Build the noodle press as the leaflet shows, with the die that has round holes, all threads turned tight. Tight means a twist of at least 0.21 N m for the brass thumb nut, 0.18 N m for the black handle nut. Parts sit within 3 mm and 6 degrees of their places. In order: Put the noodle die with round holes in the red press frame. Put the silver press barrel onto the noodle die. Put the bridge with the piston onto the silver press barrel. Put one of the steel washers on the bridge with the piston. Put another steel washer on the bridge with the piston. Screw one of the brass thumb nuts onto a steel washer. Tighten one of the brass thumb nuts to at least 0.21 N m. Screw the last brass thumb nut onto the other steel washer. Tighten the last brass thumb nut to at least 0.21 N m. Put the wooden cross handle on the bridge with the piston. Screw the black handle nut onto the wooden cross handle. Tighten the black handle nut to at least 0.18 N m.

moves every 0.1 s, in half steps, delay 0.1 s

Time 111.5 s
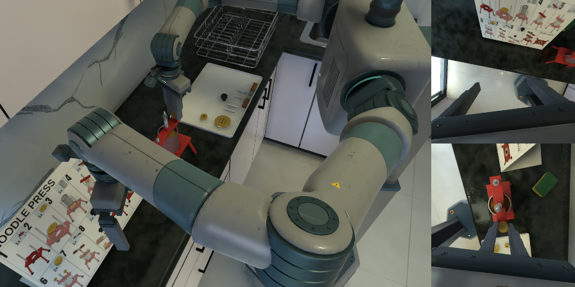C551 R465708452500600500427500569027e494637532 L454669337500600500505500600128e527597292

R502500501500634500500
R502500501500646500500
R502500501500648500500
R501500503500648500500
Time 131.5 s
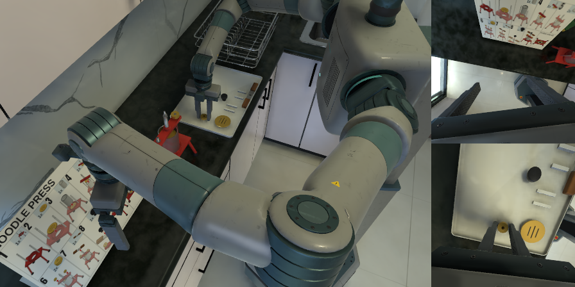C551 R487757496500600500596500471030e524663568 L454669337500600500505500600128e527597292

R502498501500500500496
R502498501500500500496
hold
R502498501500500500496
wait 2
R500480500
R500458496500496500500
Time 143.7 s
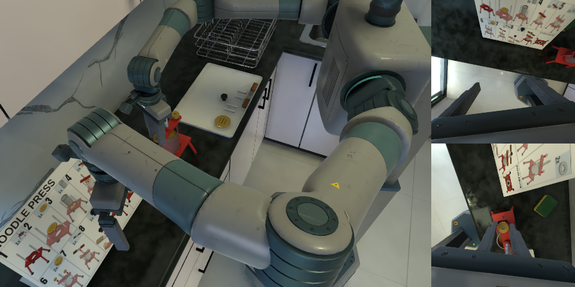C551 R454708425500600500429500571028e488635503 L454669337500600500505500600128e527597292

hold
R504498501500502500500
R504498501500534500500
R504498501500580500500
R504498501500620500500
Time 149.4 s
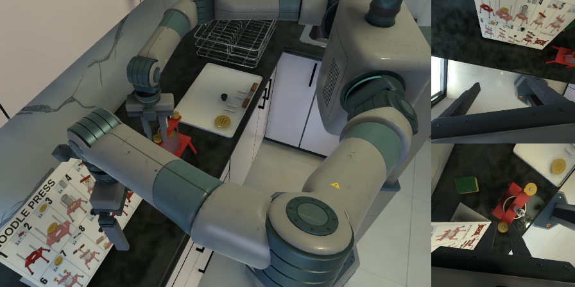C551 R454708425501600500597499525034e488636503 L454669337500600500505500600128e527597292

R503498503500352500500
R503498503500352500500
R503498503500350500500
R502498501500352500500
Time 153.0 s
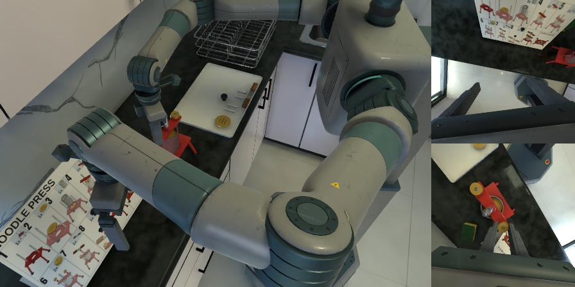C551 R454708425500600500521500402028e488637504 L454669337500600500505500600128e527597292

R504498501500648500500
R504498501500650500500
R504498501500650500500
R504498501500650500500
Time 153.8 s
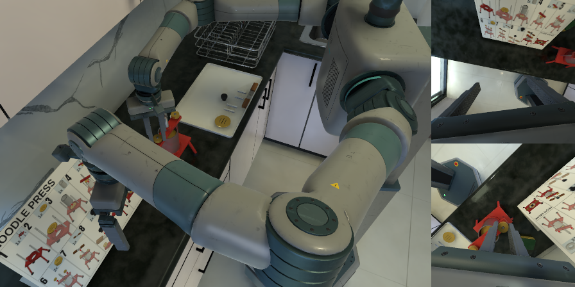C551 R454708425500600500402500480028e488638504 L454669337500600500505500600128e527598292

hold
hold
hold
hold
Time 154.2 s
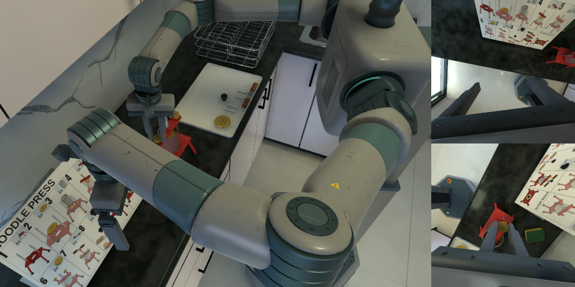C551 R454708425500600500400500500028e488638504 L454669337500600500505500600128e527598292

R504498501500500500510
R504498501500500500506
hold
hold
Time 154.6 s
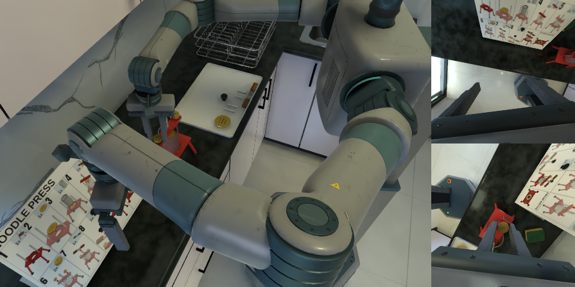C551 R454708425500600500400500500034e488638504 L454669337500600500505500600128e527598292

R501498503500486500500
R501498503500444500500
R501498503500400500500
R503498503500368500500
R504498501500356500500
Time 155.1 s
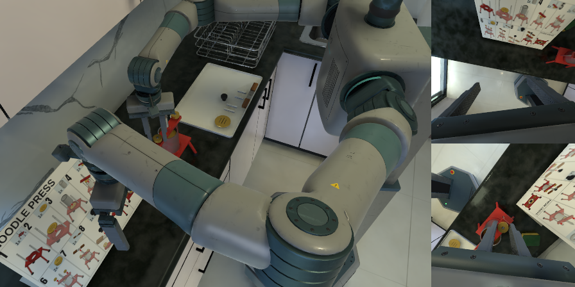C551 R454708425500600500403500476034e488638503 L454669337500600500505500600128e527598292

R503498503500352500500
R502498501500350500500
R501498503500350500500
R502498501499352502500
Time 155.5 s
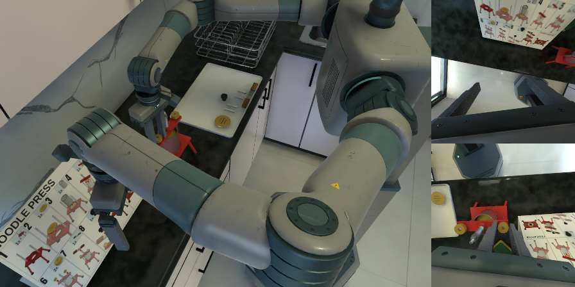C551 R454709425500600500462500408034e488637503 L454669337500600500505500600128e527598292

R503498503497352501500
R503496503498352499500
R503496503500350500500
R502498501500350500500
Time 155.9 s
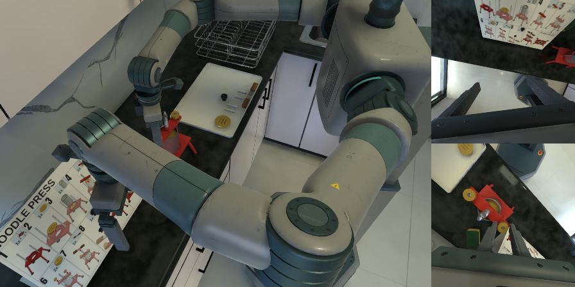C551 R454709425500600500534500406034e488637504 L454669337500600500505500600128e527598292

R502498501500352500500
R504498501500352500500
R503498503500352500500
R503498503500350500500
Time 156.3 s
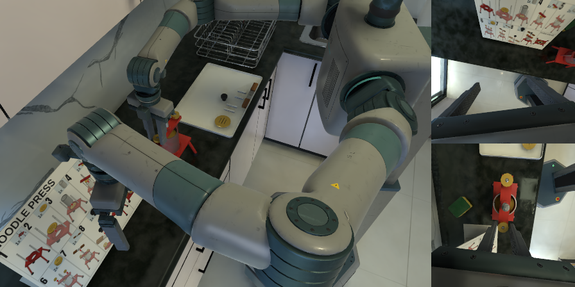C551 R454708425501600500593500463034e488636503 L454669337500600500505500600128e527598292

R503498503500352500500
R504498501500352500500
R504498501500352500500
R502498501500350500500
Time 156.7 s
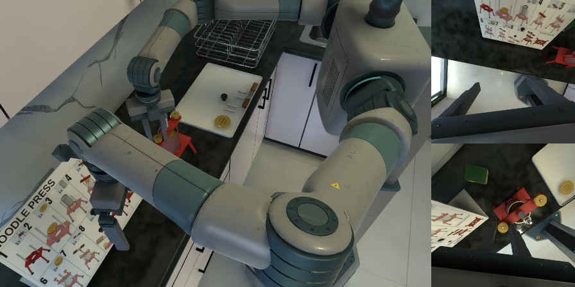C551 R454708425500600500589500545034e488636503 L454669337500600500505500600128e527598292

R501498503500350500500
R501498503500352500500
R503498503500352500500
R504498501500352500500
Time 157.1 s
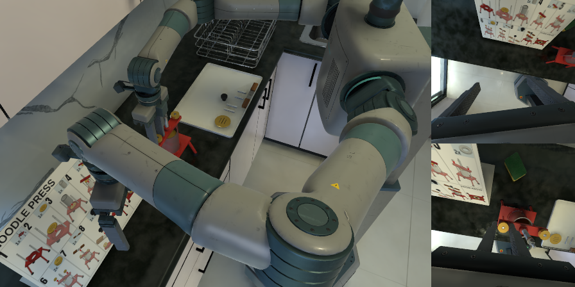C551 R453708425500600500515500599034e488635503 L454669337500600500505500600128e527598292

R504498501500350500500
R504498501500364500500
R504498501500408500500
R501498503500452500500
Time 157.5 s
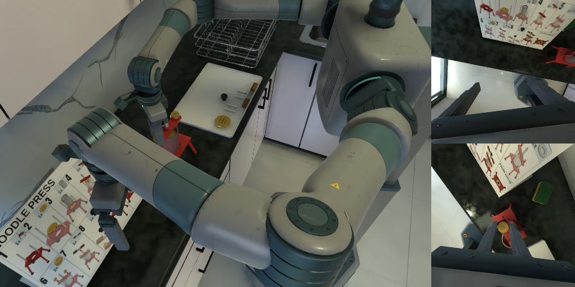C551 R454708425500600500446500584034e488635503 L454669337500600500505500600128e527598292

R501498503
hold
hold
R504498501500500500466
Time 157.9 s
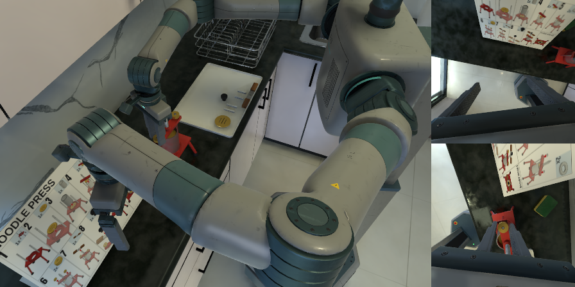C551 R453708425500600500429500571034e488635503 L454669337500600500505500600128e527598292

hold
hold
hold
R504498501500502500500
R504498501500534500500
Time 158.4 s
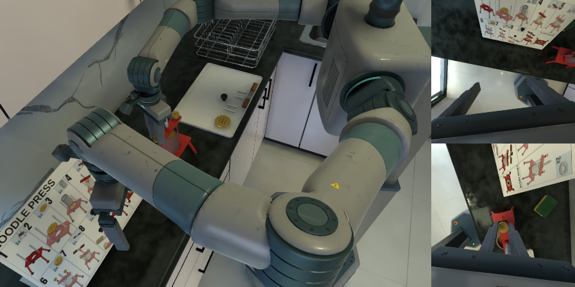C551 R454708425500600500429500571028e488635503 L454669337500600500505500600128e527598292

R504498501500580500500
R504498501500620500500
R504498501500642500500
R504498501500648500500
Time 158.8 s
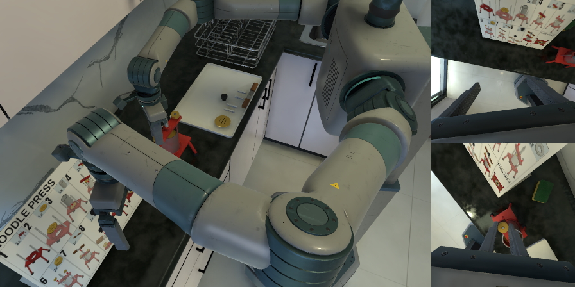C551 R453709425500600500476500597028e488635503 L454669337500600500505500600128e527598292

R504498501500648500500
R504498501500648500500
R504498501500648500500e501498498
R504498501500650500500
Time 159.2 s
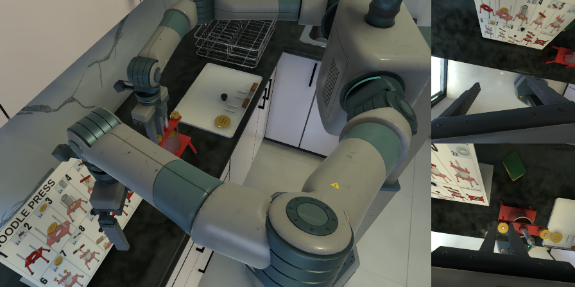C551 R454709425500600500557500582028e488636503 L454669337500600500505500600128e527598292

R504498501500650500500
R504498501500650500500
R504498501500648500500
R504498501500648500500
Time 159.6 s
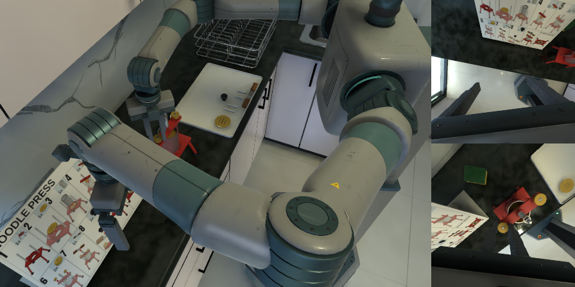C551 R454709425500600500598500522028e488635503 L454669337500600500505500600128e527597292

R504498501500648500500
R504498501500650500500
R504498501500650500500
R504498501500650500500
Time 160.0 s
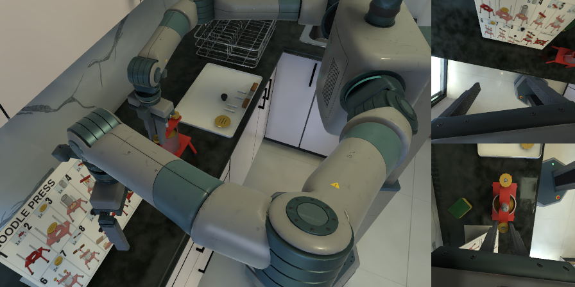C551 R454709425500600500581500442028e488636503 L454669337500600500505500600128e527597292

R502498501500650500500
R502498501500648500500
R502498501500648500500
R502498501500648500500
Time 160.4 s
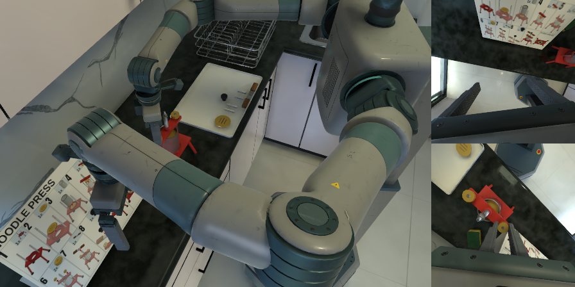C551 R454709425500600500510500401028e488637503 L454669337500600500505500600128e527597292

R502498501500650500500
R502498501500650500500
R504498501500650500500
R504498501500650500500
